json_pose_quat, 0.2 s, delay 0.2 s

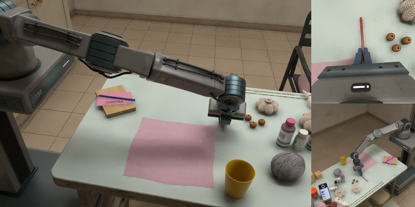R 769 50 17, 1 47 -88, 100 0 1, 6. Camera 692 -731 673, -16 77 -61, 98 20 0
{"arm": {"position": [0.769, 0.050, 0.017], "rotation": [0.169, -0.686, -0.686, -0.176], "gripper": 0.006}}

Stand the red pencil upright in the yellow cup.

{"arm": {"position": [0.770, 0.045, 0.054], "rotation": [0.125, -0.690, -0.699, -0.140], "gripper": 0.000}}
